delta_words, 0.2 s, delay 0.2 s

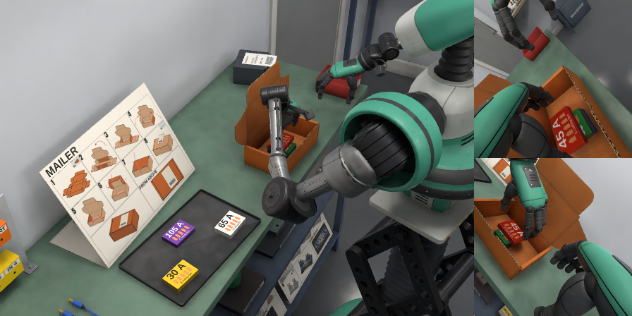R 292 1020 1475, -15 99 1, -98 -15 16, 71, tips 15 4 125, 21 90 126, 4 90 125, -13 90 122, -28 91 108. L 137 1074 1377, -13 99 8, -53 0 -85, 89, tips 15 5 124, 21 -99 126, 4 -99 126, -13 -100 122, -27 -99 105. Base. Camera 2043, 0 65 76, 100 1 0

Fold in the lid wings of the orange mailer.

R right 0 close 1t500500500i500500500m500500500r500500500l500500500 L left 39 up 24 near 82 tipaway 2 ccw 10 tipright 3 open 1t500500500i500499500m500499500r500500500l500500500
